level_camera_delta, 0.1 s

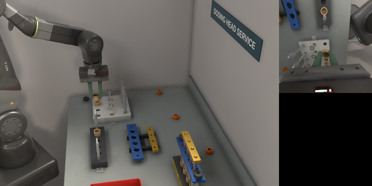R -189 691 1146, 0 100 0, -99 0 -15, 24. Camera 809, -1 51 86, 100 2 0

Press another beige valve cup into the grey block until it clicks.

R504469458499500500476
